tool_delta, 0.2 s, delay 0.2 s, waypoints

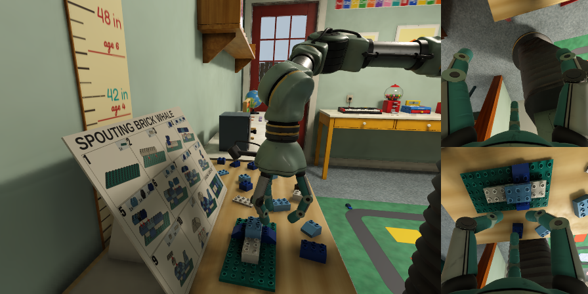R 110 249 413, -1 100 -3, 77 3 63, 45, tips 0 -31 146, 26 15 147, -27 16 147. L 328 9 241, 0 100 0, -11 0 99, 142, tips 0 82 147, 71 -41 147, -71 -41 147. Base. Camera 334, 0 27 96, 100 0 0

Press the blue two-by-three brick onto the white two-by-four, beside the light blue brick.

R462528508499502582501t500500500i500500500m500500500 L500500500500500501500 B500500500
